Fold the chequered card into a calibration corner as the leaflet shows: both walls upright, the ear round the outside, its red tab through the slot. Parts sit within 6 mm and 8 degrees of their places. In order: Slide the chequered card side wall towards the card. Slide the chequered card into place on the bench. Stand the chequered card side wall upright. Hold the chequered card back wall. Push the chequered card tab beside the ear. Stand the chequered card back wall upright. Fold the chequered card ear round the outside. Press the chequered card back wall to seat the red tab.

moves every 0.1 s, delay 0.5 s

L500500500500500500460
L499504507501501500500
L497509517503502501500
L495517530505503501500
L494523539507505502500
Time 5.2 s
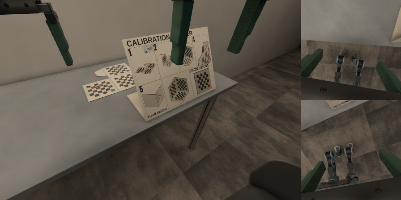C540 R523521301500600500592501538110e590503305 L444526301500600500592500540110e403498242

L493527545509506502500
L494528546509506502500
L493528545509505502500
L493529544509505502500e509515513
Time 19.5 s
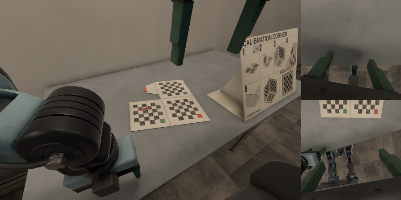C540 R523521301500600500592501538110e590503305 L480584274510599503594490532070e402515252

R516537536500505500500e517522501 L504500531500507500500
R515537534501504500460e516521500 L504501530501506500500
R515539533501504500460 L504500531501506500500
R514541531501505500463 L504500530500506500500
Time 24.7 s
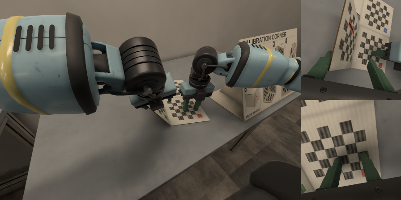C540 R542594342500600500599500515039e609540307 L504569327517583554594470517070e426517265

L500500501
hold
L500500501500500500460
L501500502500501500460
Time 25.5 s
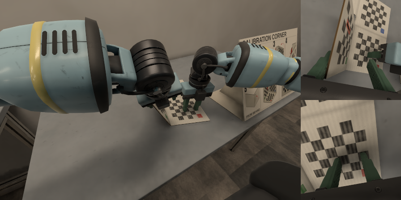C540 R542594342500600500599500515039e609540307 L507570329517582554594469517070e429518266

hold
hold
hold
hold
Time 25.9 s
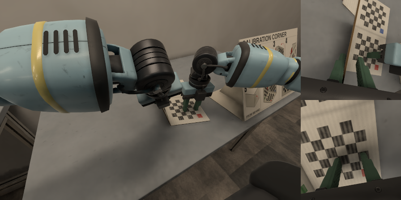C540 R542594342500600500599500515039e609540307 L508570330518582554594469516016e429518266

hold
hold
L501500502
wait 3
R500500499 L500501502
R499492500 L500502501
R493481501501500500500 L497503497e496497498
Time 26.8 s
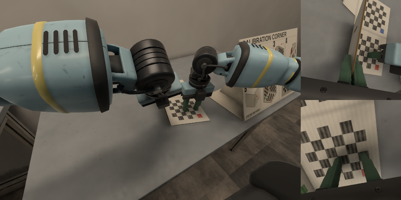C540 R542594342500600500599500515039e610540307 L508570330517582554594470516002e430518266

R486474503 L493502490499501500500
R477475508501501500500 L488502483499503501500
R469481515501502500500e471487515 L484502479499503501500
R465488518502502500500 L483502478499503501500
R466492519 L483502477499503501500
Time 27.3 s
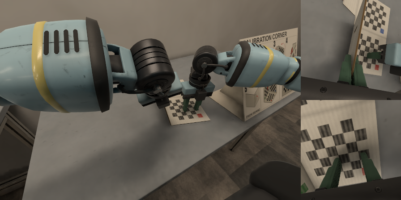C540 R542593342500600500599500515040e609540307 L508570330518582554594469516002e429518266

R467496520502501501500 L483502477499503501500
R468498522502501501500 L483501478499503501500
R470500526502501500500 L486501481
R474501530502501500500 L490502486499502502500
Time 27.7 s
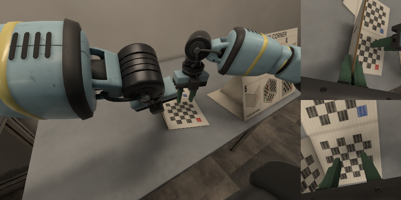C540 R532583345500600501599500514040e601535312 L503570324520582554594468513002e423517263

R481501530502500500500 L495503493
R487501527 L498505497
R493501516 L499505499499500501500
R498501506
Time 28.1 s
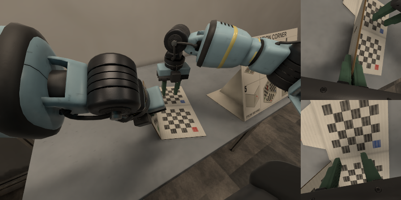C540 R518581354499600504599500512040e586533317 L496570314523582553594468509002e413516259

hold
R501500500501500501500
hold
hold
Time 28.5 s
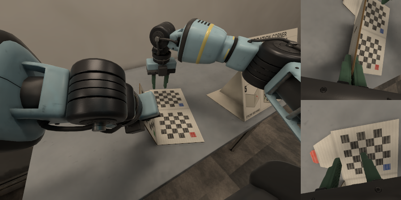C540 R509581367500600506599500512040e572534320 L494570310523582553595468507002e409515257

R499505515 L501507500
R498511528501500500500 L501508500
R497518533
R498522530
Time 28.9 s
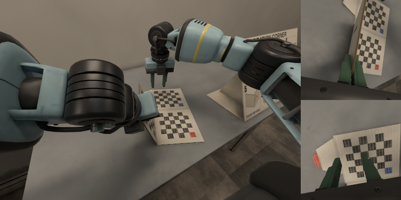C540 R509581368499600506599500512040e571534320 L494570310524581553594468508002e409516257

R499524522501500500500
R500522512
R500517505
R500510500501499500500
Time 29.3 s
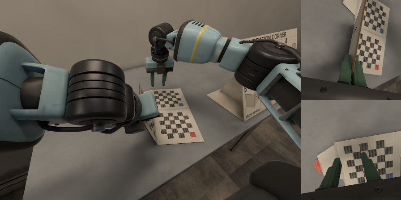C540 R509583374499600507599501511040e567535321 L494570311523581553594468508002e409516257

R500505497501498500500
R500502496500497500500
R500502496
R500502495499498499500
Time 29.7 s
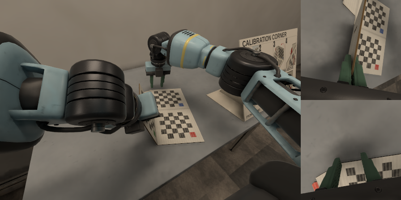C540 R508592383499600508599500512040e559540321 L494570310524581553594468508002e409516257

hold
hold
hold
R499501496498499500500
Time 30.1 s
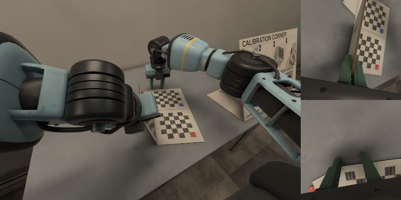C540 R508595383498600509599500514040e560541321 L494570310524581553594468508002e409516257

R499501496498499501500
R499499496497498505500
R499497496497497510500
R499496496496497515500
R499496496496499516500e524503499
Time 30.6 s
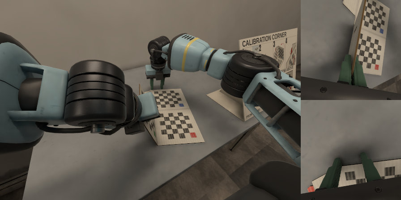C540 R508595383499599510599500514040e561541321 L494570310524581553594468507002e409516257

R500494495497503511500
R500491495498506506500
R500488495498507503500
R500486495498507501500
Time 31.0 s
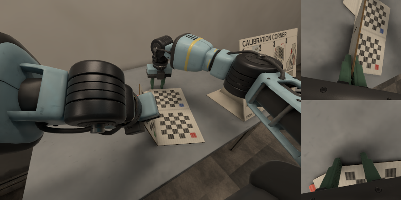C540 R508594383491599509599507515040e565541321 L494570310524581553594467507002e409516257

R500485495499507495500
R499483494499506489500
R499479491499504486500
R499476487499501486500
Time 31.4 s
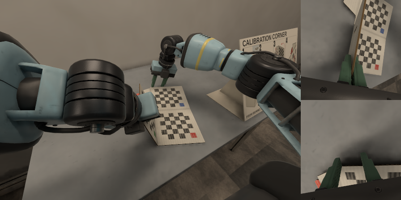C540 R508591382475597508597524510040e573542321 L494570310524581553594468507002e409516257

R499474482499499491500
R500472478499498497500
R501474474499497500500
R501476471499497500500
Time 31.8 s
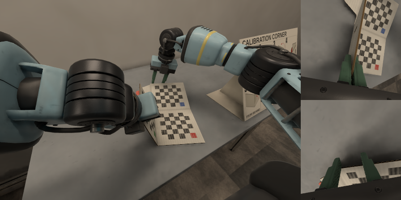C540 R509584381483598510598518500040e571537321 L494570310524581553594468507002e409516257

R501478467498498499500
R501481465497498499500
R502486465496499499500
R502491466495499499500
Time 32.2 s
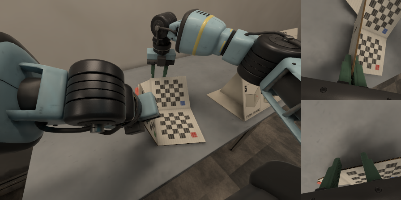C540 R509573374495599510600505501040e569530320 L494570310524581553594467507002e409516257

R499500471494500498500e504495498
R496507477495501496500
R496506487497501497500
R499503496
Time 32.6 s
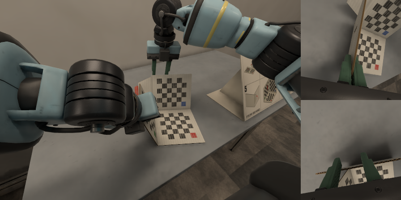C540 R510563360496600508600504505040e576526318 L494570310524581553594467507002e409516257

hold
hold
R500501501
hold
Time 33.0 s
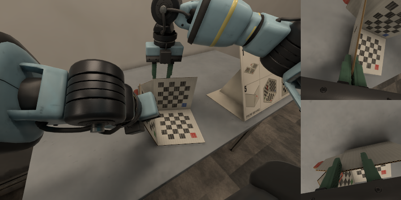C540 R509562348499600501600501505040e578524318 L494570310524581553594467507002e409516257

hold
R499502502
hold
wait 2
R494508498500501500540
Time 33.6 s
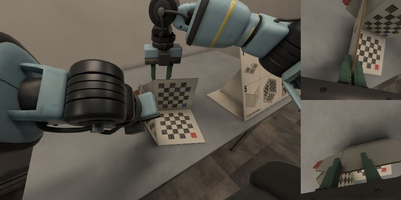C540 R509563346500600500600500505040e578524318 L494570310524581553594467507002e409516257

R487515496500501500540
R483520496499500500540
R482525499499500500540
R485518501500500501534
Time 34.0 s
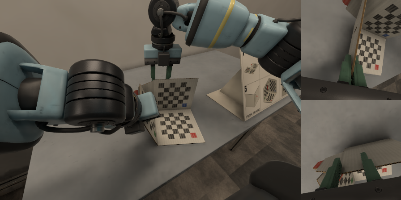C540 R509563347500600500600500505040e577524318 L494570310524581553594467507002e409516257

R489508500
R494504500
hold
hold
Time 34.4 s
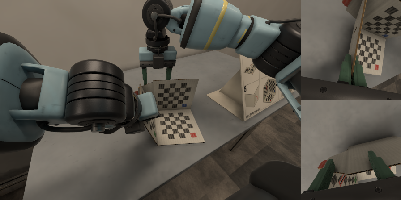C540 R504566345501600500600499504076e574525319 L494570310524581553594467507002e409516258

hold
R500500500500499500500
R500500499500497500500
R500500498500496500500
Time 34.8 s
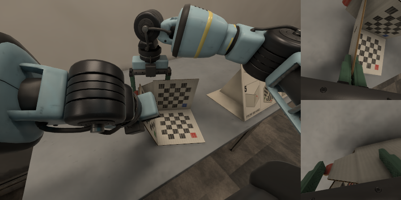C540 R499571345500600500600500504110e570527319 L494570310524581553594467507002e409516257

R500500497500495500500
R501500497500494500500
R501500496500494500500
R501500495500494500500
R502500495499493500500
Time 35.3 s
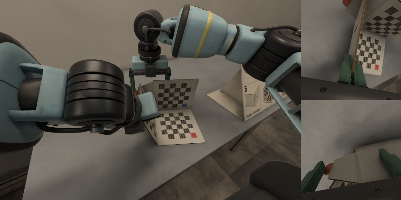C540 R499571345500600500600500506110e570527319 L494570310524581553594467507002e409516257

R503501496499493500500
R504501497500494500500
R505501497500494500500 L499508501
R505500497500493500500
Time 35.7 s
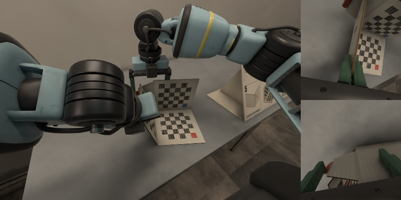C540 R499571343500600501599500514109e571528319 L494570310524581553594467507002e409516257

R505500498500494499500
R504500499500496499500
R503500500
hold
